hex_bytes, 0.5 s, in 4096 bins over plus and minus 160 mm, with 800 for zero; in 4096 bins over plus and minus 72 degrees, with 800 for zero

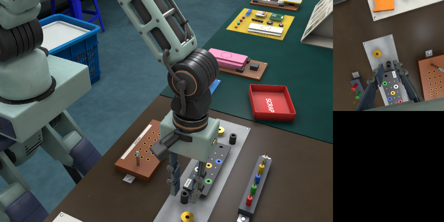R 42 568 484, -1 100 0, -90 -1 44, 33. Camera 613, 0 60 80, 100 0 0

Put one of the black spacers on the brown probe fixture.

7FE802878800800800C28
